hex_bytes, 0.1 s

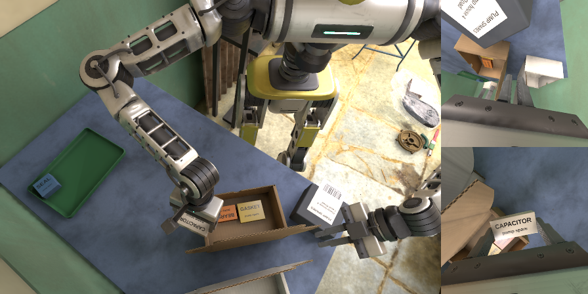R -44 671 122, -9 98 -19, -91 0 41, 86. L 269 656 74, -69 71 -13, 18 0 -98, 12. Base. Camera 802, 3 90 44, 100 -3 0

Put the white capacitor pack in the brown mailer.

7B06CF8048387FE6F039E800800800800800800E30800800800
